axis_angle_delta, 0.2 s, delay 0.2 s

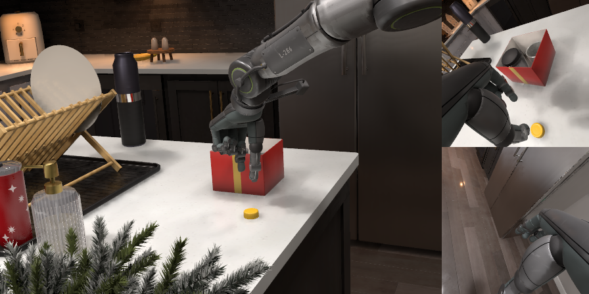R 687 -494 183, 0 0 -100, 100 0 0, 114, tips 18 -13 147, 25 124 148, 5 125 149, -15 125 145, -33 123 122. L 430 787 98, 1 0 -100, -100 -1 -1, 30, tips 18 -22 148, 18 -88 149, 7 -52 87, -12 -48 78, -25 -46 71. Camera -638 1196 479, 91 -30 -28, -33 -94 -7

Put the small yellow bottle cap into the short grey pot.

right position: 0.0 0.1 0.0
left position: -2.0 0.4 -4.3; rotation: -0.38 0.92 0.11 0.2; gripper: 3.2; thumb: 0.0 0.2 0.1; index: 0.0 -0.2 0.0; middle: 0.0 0.0 0.1; ring: 0.0 0.0 0.0; little: 0.0 0.0 0.0
